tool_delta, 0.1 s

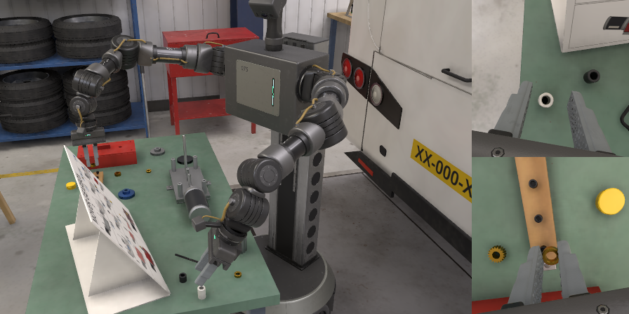R -515 725 1419, 5 99 -16, -95 -1 -33, 17. L -88 717 826, -53 85 -4, -7 0 100, 39. Base. Camera 1633, 0 45 90, 100 1 0

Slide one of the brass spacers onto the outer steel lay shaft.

R531456497500501507483 L500500500 B500500500
